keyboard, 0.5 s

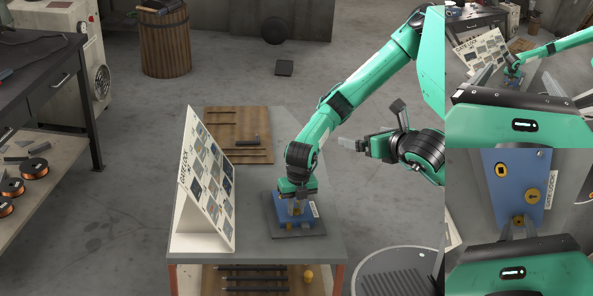R 209 1097 1290, 0 100 1, 97 0 23, 23. L 326 703 1092, -40 37 84, 91 4 41, 110. Base. Camera 1152, -1 56 83, 100 1 0

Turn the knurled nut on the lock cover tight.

R> r1 s1 q13 z11
